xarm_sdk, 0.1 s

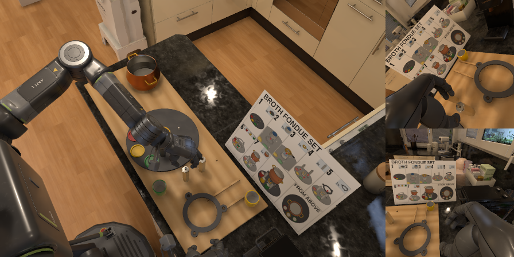R 366 -311 229, 22 48 -85, 91 -42 0, 35, tips 15 21 124, 24 71 125, 6 72 125, -10 40 66, -22 39 60. L 475 -41 138, -1 0 -100, -87 50 0, 36, tips 15 -21 124, 24 -72 125, 6 -73 125, -10 -40 65, -21 -39 59. Base. Camera 244 -437 1074, 30 45 -84, 84 -55 0
right.set_servo_cartesian([366.1, -310.6, 229.1, -179.9, -32.0, 64.8])
right.set_gripper_position(311)
right.move_thumb(14.9, 21.4, 124.4)
right.move_index(24.1, 71.5, 125.1)
right.move_middle(6.2, 71.5, 125.0)
right.move_ring(-9.9, 40.0, 66.1)
right.move_little(-21.5, 39.3, 59.7)
left.set_servo_cartesian([475.1, -40.8, 137.8, 179.8, -0.3, -119.9])
left.set_gripper_position(321)
left.move_thumb(15.3, -21.4, 124.0)
left.move_index(23.6, -72.2, 125.2)
left.move_middle(6.1, -73.0, 124.7)
left.move_ring(-9.7, -39.9, 65.5)
left.move_little(-20.9, -39.0, 59.0)
base.move(0.0, 0.0, 0.0)

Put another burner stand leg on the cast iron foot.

right.set_servo_cartesian([366.2, -311.5, 228.8, -179.8, -32.1, 64.8])
right.move_thumb(15.0, 21.3, 124.4)
right.move_middle(6.2, 70.8, 124.9)
right.move_ring(-9.9, 40.0, 65.9)
right.move_little(-21.3, 39.3, 59.7)
left.set_servo_cartesian([475.1, -41.6, 137.8, 179.8, -0.3, -119.9])
left.set_gripper_position(351)
left.move_thumb(15.4, -19.2, 124.8)
left.move_index(23.6, -74.5, 125.6)
left.move_middle(6.1, -74.8, 125.6)
left.move_ring(-9.7, -40.1, 66.3)
left.move_little(-21.4, -39.0, 59.5)
base.move(0.0, -0.1, 0.0)
